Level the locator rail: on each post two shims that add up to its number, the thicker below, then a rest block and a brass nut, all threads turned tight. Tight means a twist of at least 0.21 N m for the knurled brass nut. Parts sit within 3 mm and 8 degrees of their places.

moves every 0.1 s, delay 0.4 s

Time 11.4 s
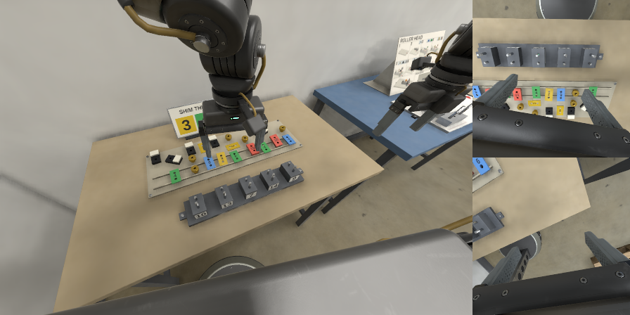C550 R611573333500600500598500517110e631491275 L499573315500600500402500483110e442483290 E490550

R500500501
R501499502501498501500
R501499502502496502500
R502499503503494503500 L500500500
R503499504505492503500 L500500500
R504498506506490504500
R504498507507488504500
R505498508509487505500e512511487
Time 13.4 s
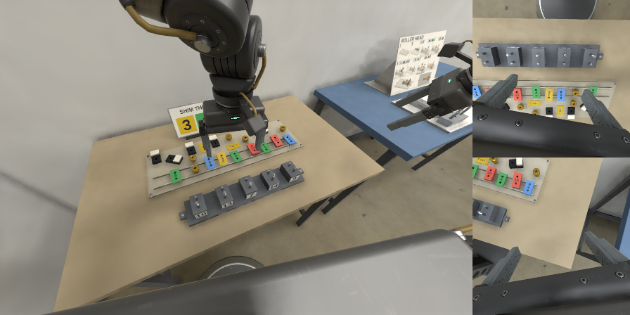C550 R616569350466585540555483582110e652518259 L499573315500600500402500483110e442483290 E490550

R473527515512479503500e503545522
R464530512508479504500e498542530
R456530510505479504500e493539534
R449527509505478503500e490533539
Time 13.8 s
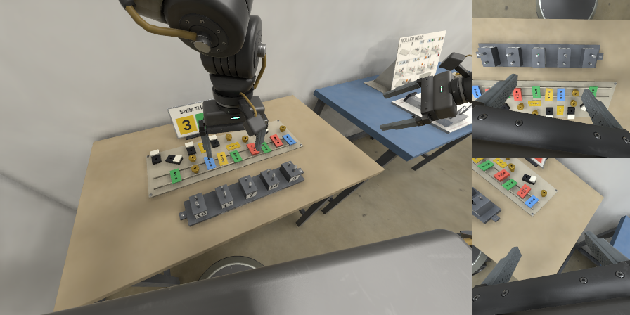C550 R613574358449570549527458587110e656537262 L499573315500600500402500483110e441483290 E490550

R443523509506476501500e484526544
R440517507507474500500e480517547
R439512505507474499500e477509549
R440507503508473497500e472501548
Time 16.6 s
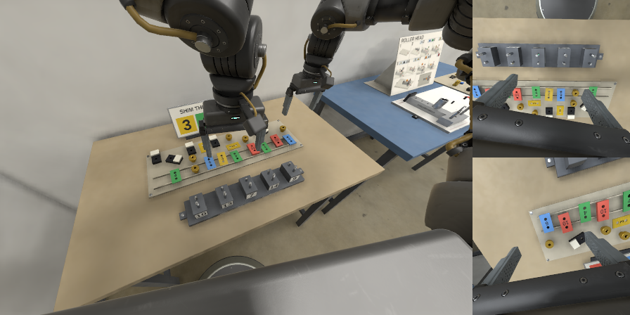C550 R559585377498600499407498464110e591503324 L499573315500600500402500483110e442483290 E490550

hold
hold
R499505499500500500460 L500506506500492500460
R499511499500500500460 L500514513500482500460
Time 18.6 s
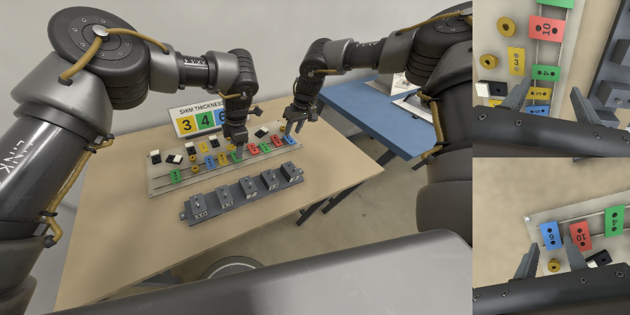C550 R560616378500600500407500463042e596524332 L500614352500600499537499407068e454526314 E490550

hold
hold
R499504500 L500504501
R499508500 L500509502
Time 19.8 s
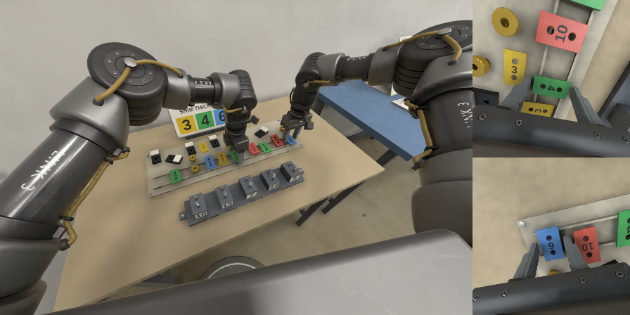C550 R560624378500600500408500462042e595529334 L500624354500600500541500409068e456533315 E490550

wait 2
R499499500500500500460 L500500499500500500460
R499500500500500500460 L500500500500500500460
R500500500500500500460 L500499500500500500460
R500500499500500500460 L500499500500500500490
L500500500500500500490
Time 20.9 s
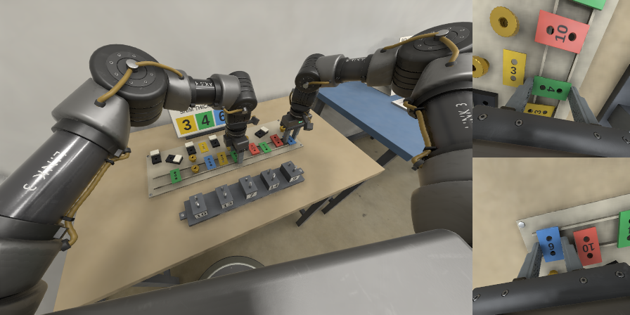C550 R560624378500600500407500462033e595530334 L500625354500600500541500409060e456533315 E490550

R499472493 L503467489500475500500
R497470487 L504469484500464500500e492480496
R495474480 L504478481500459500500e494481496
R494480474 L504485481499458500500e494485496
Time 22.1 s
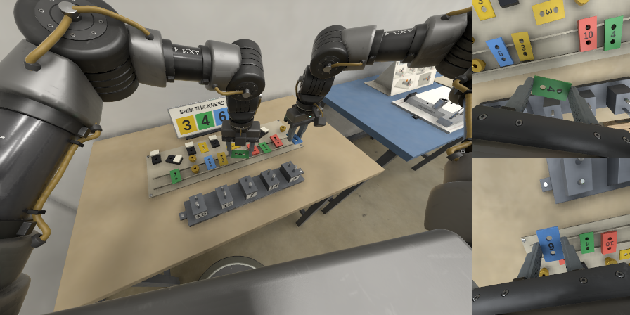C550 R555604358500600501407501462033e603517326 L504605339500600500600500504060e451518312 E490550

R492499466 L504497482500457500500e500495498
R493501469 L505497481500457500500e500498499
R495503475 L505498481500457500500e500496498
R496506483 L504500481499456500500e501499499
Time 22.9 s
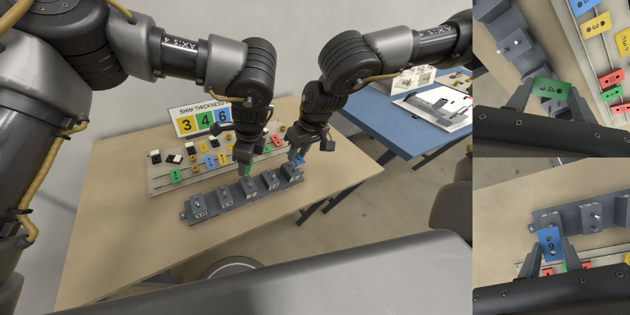C550 R550602333500600500407501462033e607513322 L508601323500600501526499597060e451513310 E490550

R499500500 L502507493500484500500
L501506496500491500500
L500503498
hold
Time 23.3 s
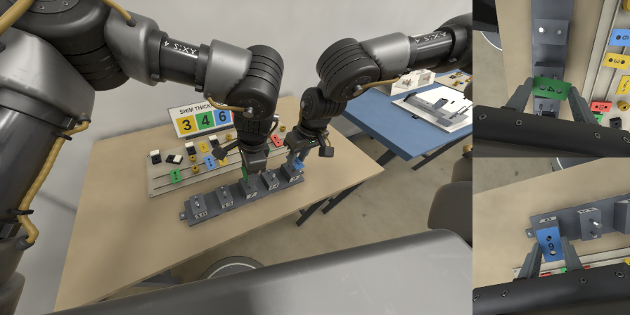C550 R549604331500600500407500462033e606514323 L510603316500600500470500595060e452514310 E490550

hold
hold
R500500500 L500501501
R500502501 L499502501
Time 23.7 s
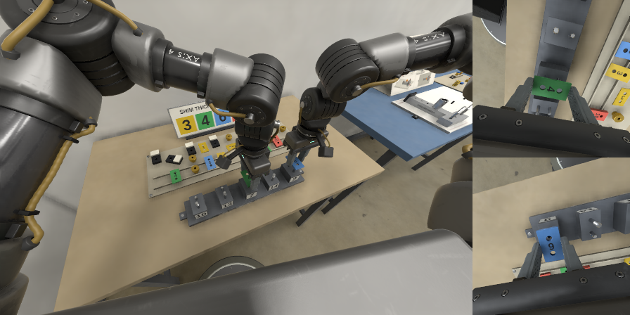C550 R549604331500600500407500462033e606514323 L510604315500600500462500593060e452515310 E490550

R500503502 L499503501500500499500
R500503502 L499504501
R499502501500499501500 L499504501
L500502500
R500502500500500500500 L500502499
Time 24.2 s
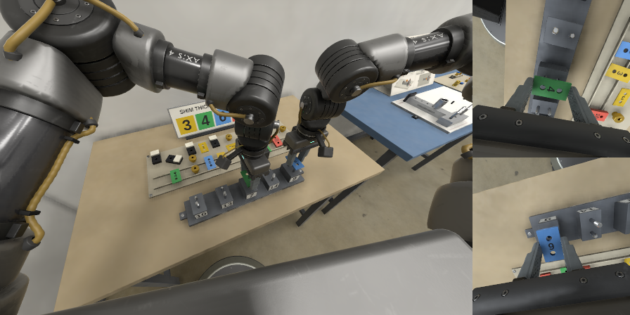C550 R549605331500600500407500462033e606515324 L510605315500600500462500593060e451516311 E490550

R501504500 L500504499
R500505500 L500505500
R500505500 L500505500
R500505499 L500505500
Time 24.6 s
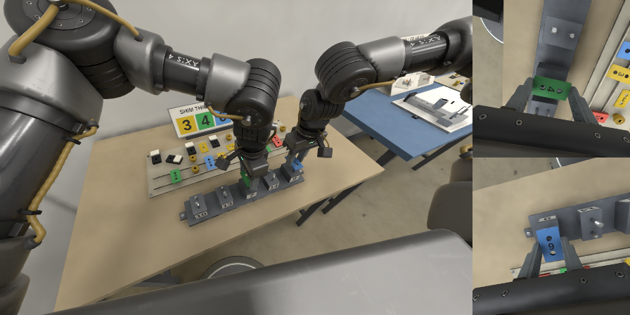C550 R549606332500600500408500461033e606516324 L509606315500600500462500593060e451517311 E490550

R500505499 L500505500
R500505500 L500506500
R500505500 L500506500
R499505500 L500505500
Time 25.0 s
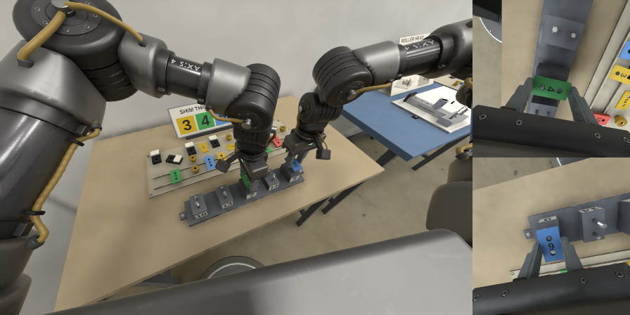C550 R549608332500600500408500462033e606517325 L510609315500600500462500593060e452518312 E490550

R499505500 L500505500
R500505500 L499505500
R500504500 L499505500
R500504500 L500505500
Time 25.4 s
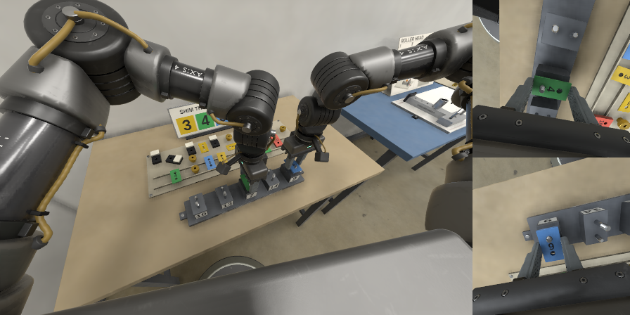C550 R549610332500600500408500462033e606519325 L510611315500600500462500593060e452520312 E490550

R500505500 L500505500
R500505500 L500504500
R499505499
R499504499
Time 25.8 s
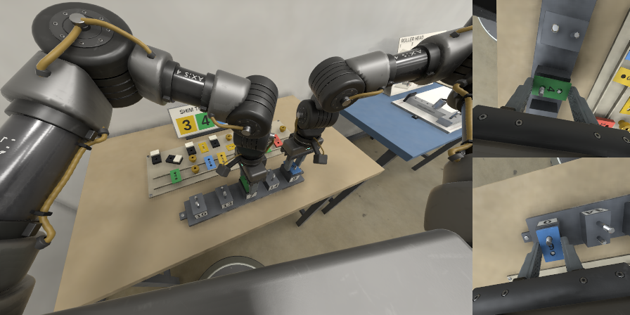C550 R549612332500600500408500462033e605520326 L510613316500600500462500593060e452522313 E490550

R500502500
hold
hold
R500500500500500500510 L500501500500500500510
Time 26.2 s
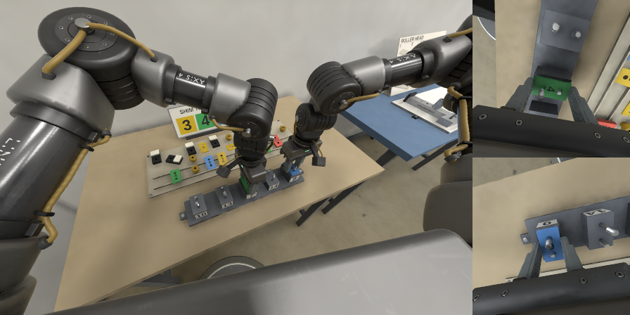C550 R549615332500600500408500462033e605522327 L510614316500600500462500593060e452523313 E490550

R500500500500500500509 L500501500500500500509
hold
L499501500
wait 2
R500495500 L500494500
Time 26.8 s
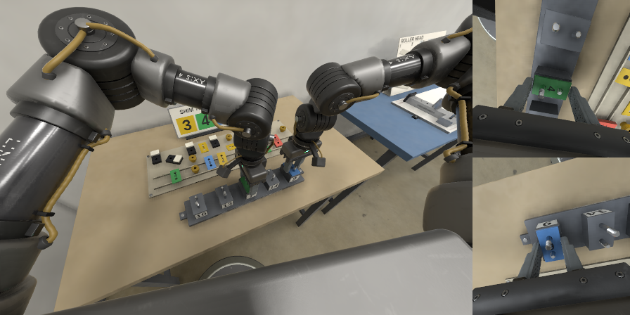C550 R549615332500600500408500462033e605522327 L510614316500600500462500593070e452523313 E490550

R500486500e501487494 L500483500
R499474501 L498470502501503500500
R499463502 L493461504501509501500e492468489
R498465513502499501500 L484466511502520502500
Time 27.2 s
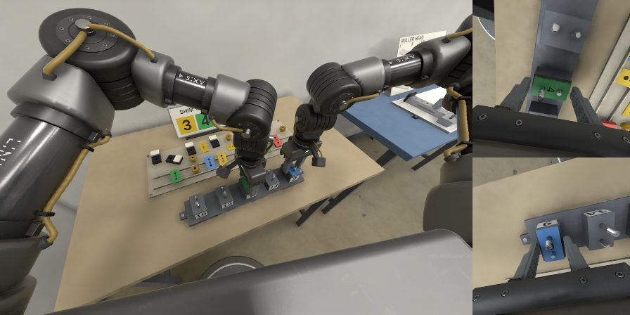C550 R549615332500600500408500462042e605521327 L509614315500600500462500593069e452522313 E490550

R497480530504499502500 L475484519503532502500
R497497542506499502500 L469500526504539503500
R496507548506499502500 L466507529504542505500
R496512547506499502500e492510508 L467510528503542506500e483494498
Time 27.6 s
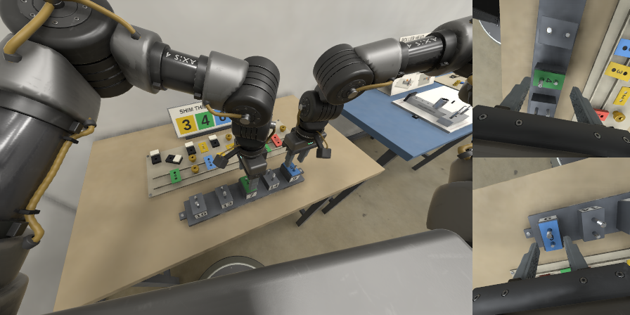C550 R549602333500600500408500461042e606512322 L507601317500600501471499596069e449511309 E490550

R496516544507499502500e492512509 L467514526503542506500e484497499
R497519542508499502500e492515510 L467517526503542506500e484501501
R497522541507499502500 L467521526503543507500e486504503
R497524537506499502500 L471523524503538507500
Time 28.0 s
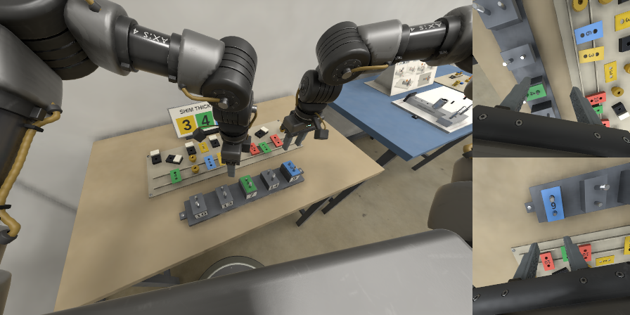C551 R548601348497600507408500460042e606514323 L496601326498600507520494598069e442508309 E490550

R498524527505499501500 L477523519502529506500
R499520516 L485520512501520504500
R499515507 L492516505501511502500
R499510502501500501500 L497511501501504501500
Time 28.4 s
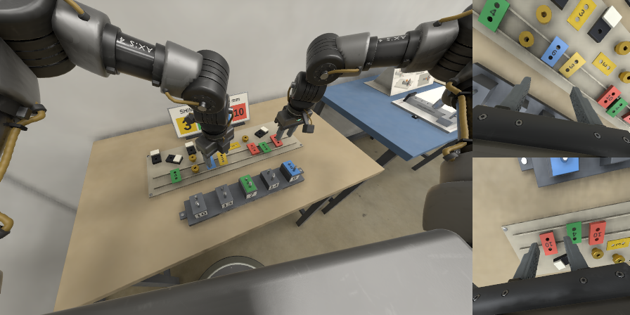C550 R546609368493598517409501458042e601522329 L481609339494599514579496562069e434509310 E490550

hold
hold
R500500500
hold
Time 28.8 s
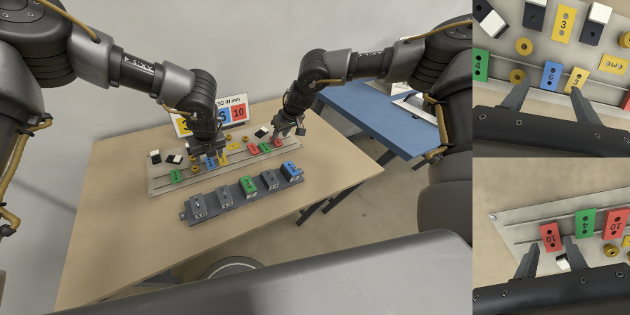C550 R546617374493598520409502458042e599526331 L475617343494598517592499540069e433513311 E490550

hold
hold
R499500500 L500500500
hold
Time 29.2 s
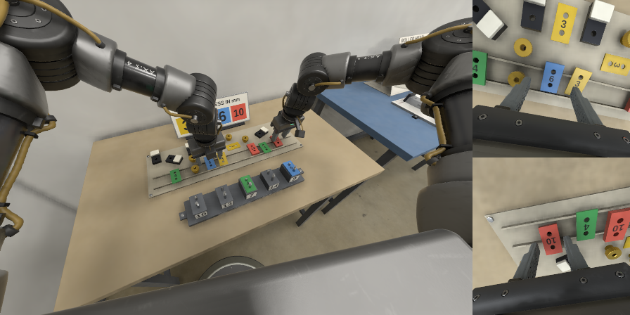C550 R545618374492598520409501458042e600527331 L475618343493598517592499540069e433514312 E490550

hold
hold
L500500500500500500474
hold
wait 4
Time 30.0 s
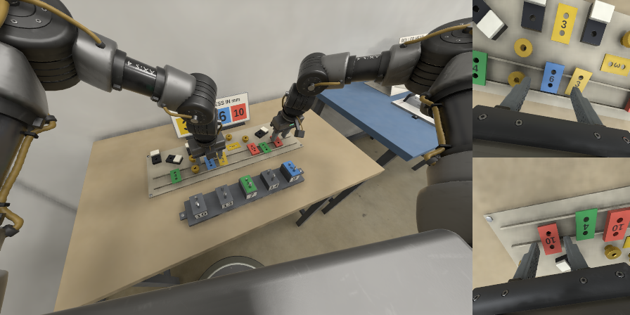C550 R545618374492598520409501458042e600527331 L475618344493598517592499540068e433514312 E490550

R500502500 L499502500
R500506500 L499507501501500500500
R500510501501500501500 L498512503501500501500
R499513502 L498515504501500501500
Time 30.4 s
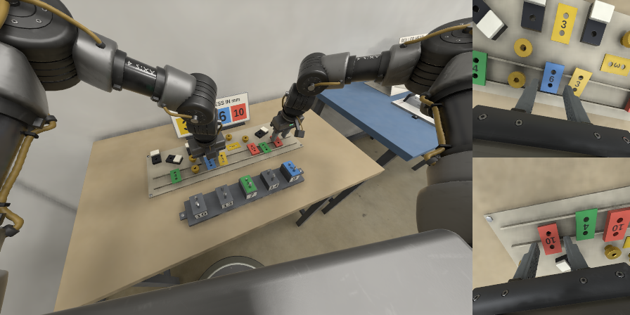C550 R545618374492598520409501458042e600527331 L475618344493598517592499540043e433514312 E490550

R499513502 L499513503
R500510502 L499509502
R499504501 L499505501
R499501500
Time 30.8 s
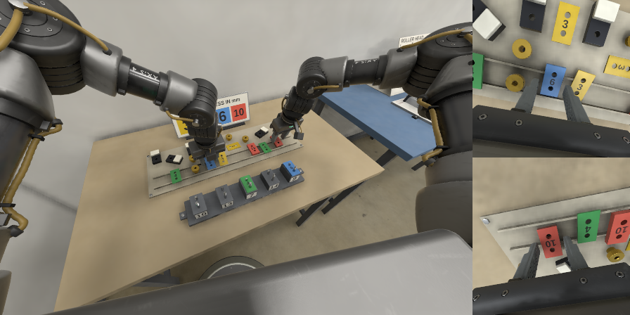C550 R545621375491597521409501458042e600529332 L474622344492598518592500540043e434516313 E490550

hold
hold
R500500500500500500460 L500500500500500500460
R500500500500500500460 L500500500500500500460
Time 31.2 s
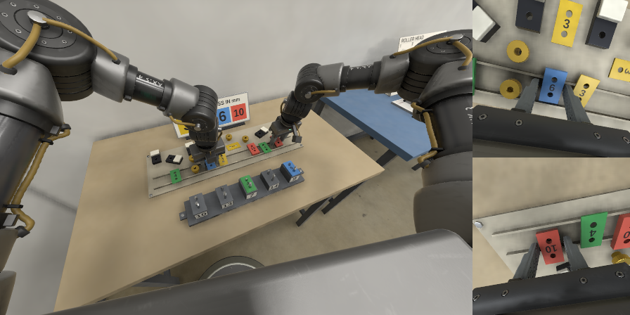C550 R545624375491597521409501458042e599532332 L474625345492598519592500540043e434519314 E490550

R500500500500500500460 L500500500500500500460
R500500500500500500461
hold
hold
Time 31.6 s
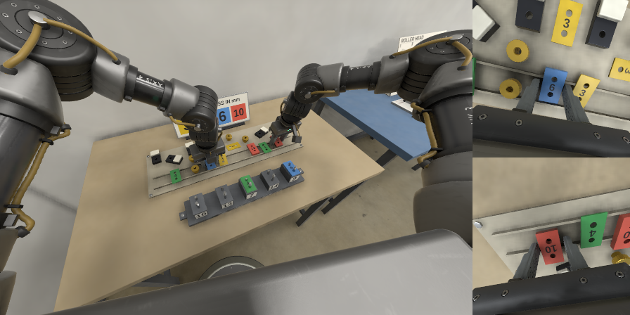C550 R545624375491597521409501458039e599532332 L474625345492598519592500540034e434519314 E490550

R500494499 L500495500
R500484499 L500486500
R498473495499500500500 L499475496
R496463485498501499500 L499466489499500499500e494472488
R492464473497501498500 L498465479498501499500
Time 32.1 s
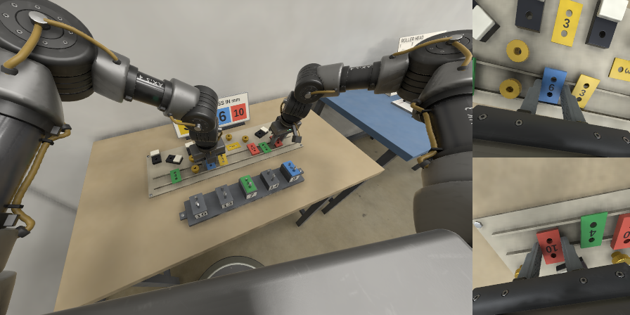C551 R545624375491597521409501458033e600531332 L474625345492598519592500540033e434519313 E490550

R489471462496501498500e496475493 L497470469496501499500
R487479456494501498500 L497477462495500498500
R486482454494501498500 L497481460495500498500
R486485453494501497500 L497484458494501498500
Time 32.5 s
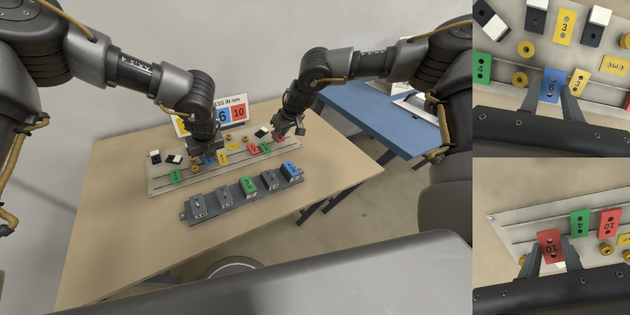C550 R543611369492598519409501459033e600523330 L474612341493598518592499539033e431509309 E490550

R486489451494501497500 L497488456494501498500
R485493451493501498500e485486499 L497492455494500498500e489489491
R485496450493501498500 L496496454494500498500e490491492
R487500454494501498500 L497500458494501498500
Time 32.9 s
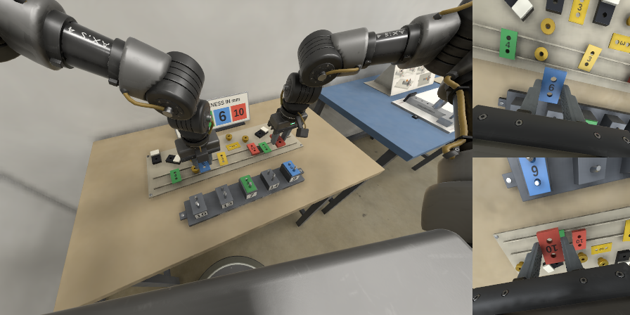C550 R538602350495599512408500460033e597515328 L473603324496599511592499539033e424501304 E490550

R489504463495501498500 L498504466495500498500
R492507474496501499500 L499508476496500499500
R496510485 L499509487
R499508494499500500500 L500507495
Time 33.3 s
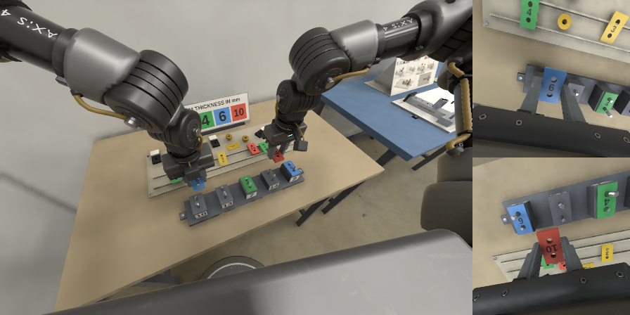C550 R532600331499600504408500461033e590510328 L471601306499600504593499538033e420497301 E490550

R500504498
L500501499
R499500499
hold
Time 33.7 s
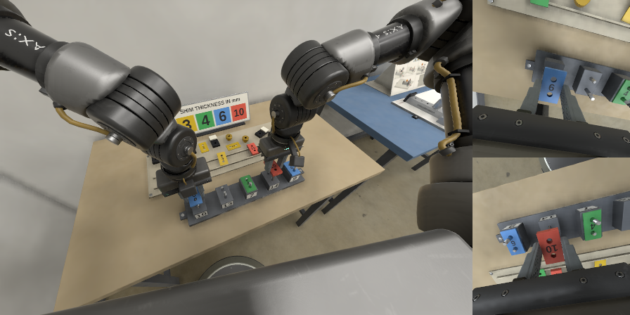C550 R530604323500600500407500462033e586511330 L471604299500600500593500538033e420499302 E490550

L500501500
R500502500 L500502500
R500504500 L500504500
R500505500 L500505500
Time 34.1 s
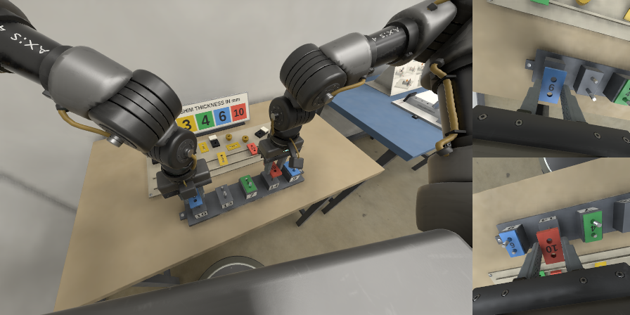C550 R530604323500600500407500462033e586511330 L471604299500600500593500538033e420500303 E490550

R500505500 L500505500
R500506500 L500505500
R500506499 L500506500
R500505499 L500506500
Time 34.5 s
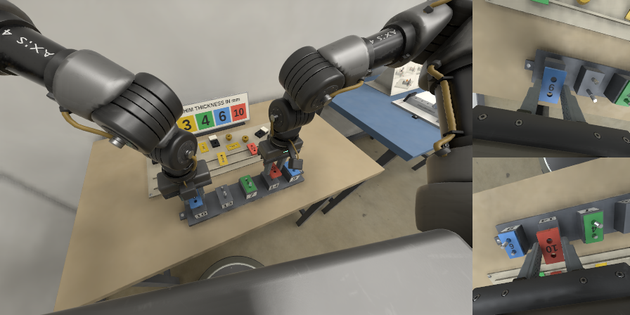C550 R530605323500600500407500462033e586512331 L471606299500600500593500538033e420501303 E490550

R500505500 L500505500
R500505500 L500505499
R500505500 L500505500
R500505500 L500505500
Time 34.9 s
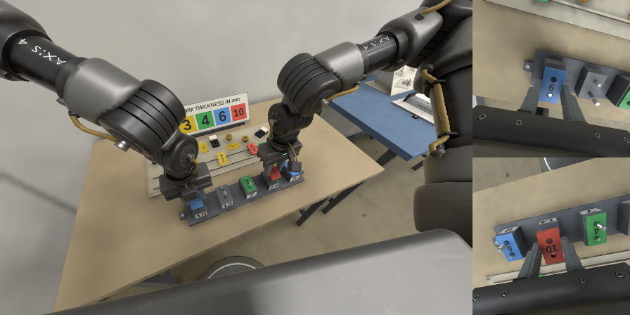C550 R530608323500600500407500462033e585514331 L471608299500600500593500538033e420503305 E490550

R500505500 L500505500
R500506500 L500506499
R500505500 L500506500
R500505499 L500505500
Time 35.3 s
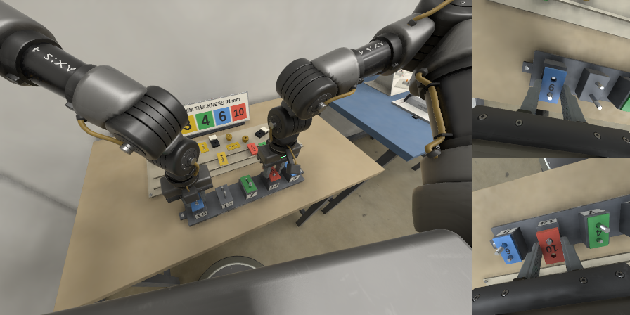C550 R530610323500600500407500462033e585516332 L471611299500600500592500538033e421505306 E490550

R499505499 L500505500
R499505500 L500505499
R499505500 L500504499
R500505499
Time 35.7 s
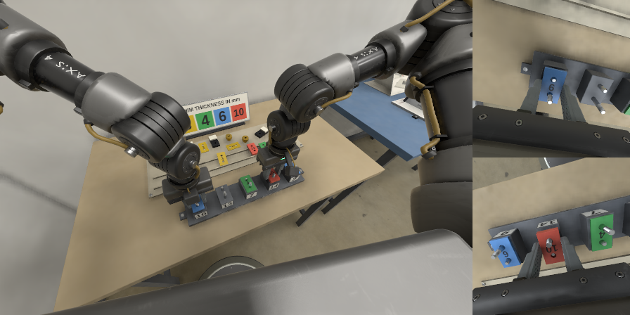C550 R530613323500600500407500462033e584518333 L471613299500600500592500538033e422507307 E490550

R500504499
hold
hold
R499501500499500500510 L499501500500500500510
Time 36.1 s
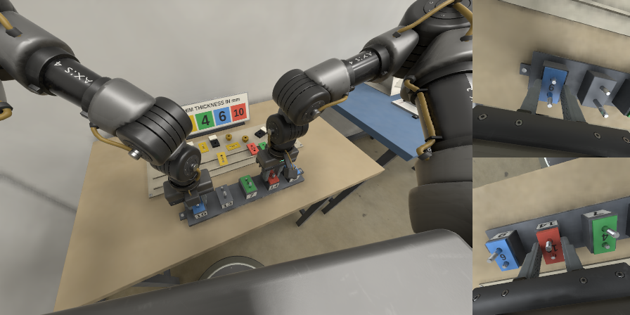C550 R530615323500600500407500462033e584520334 L471615299500600500593500538033e422508308 E490550

R499501500499500500509 L499501500500500500509
hold
R500500500
R500498500 L499498500e500496498
R500490500 L499490500e498488494
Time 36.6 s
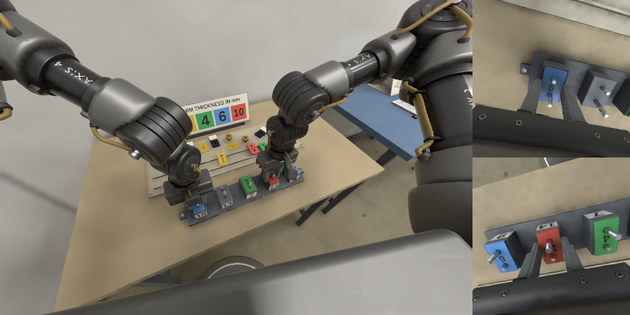C550 R530615323500600500407500462038e584521334 L471615299500600500593500538038e422509308 E490550

R500479500 L499479500e495481489
R500466500e505472487 L498466501e489473482
R498460504e506469485 L494459504e482470477
R494470518e501480491 L482467513e472479479
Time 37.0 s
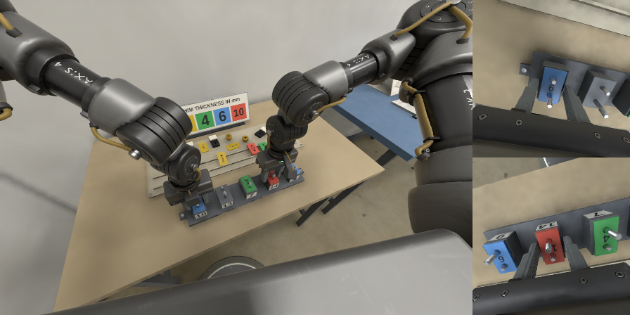C551 R530615323500600499407500462042e584519334 L471614299500600500593500538042e422506307 E490550

R489487534e494495499 L470482522e464492484
R487501544 L462492530499499500500e462501487
R487509545 L461495531e465504489
R488514543 L461495530e468504489
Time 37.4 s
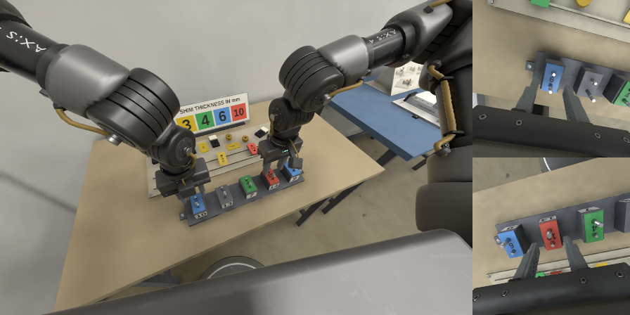C550 R529601325500600500407500462042e586509329 L469600300500600501593500538042e414496299 E490550

R489518540501499500500 L462494528e473504489
R489522539 L462495528e476504489
R489524538 L463497528e480504491
R491524531 L468501524500499500500e485505495
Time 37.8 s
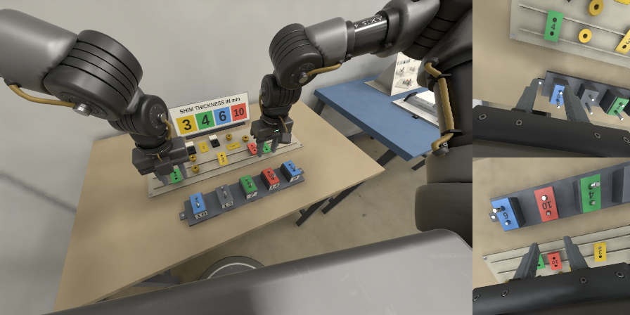C551 R524602342500600499407499462042e580512331 L453596312500600500592500539042e400497293 E490550

R493522522 L476506519
R497518511 L487509510
R499513504 L494509504
R500507501 L499506501
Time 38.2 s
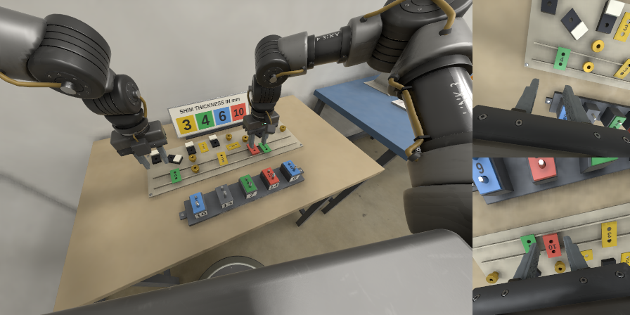C550 R519611358500600499408499461042e571520336 L437594324500600500592500539042e390499290 E490550

hold
hold
hold
R501504500
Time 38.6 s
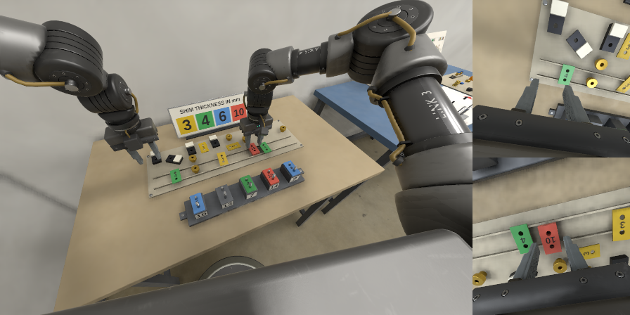C550 R518618363500600499408500461042e569524338 L432598328500600499592500539042e389502291 E490550

R501508501500501500500
R500512502
R500513501
R500510500
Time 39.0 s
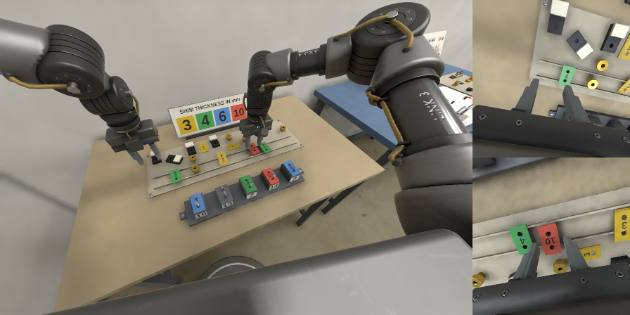C550 R518618363500600500408500461042e569524338 L432598328500600500592500539042e389502291 E490550

R500505500
R500502500
hold
hold
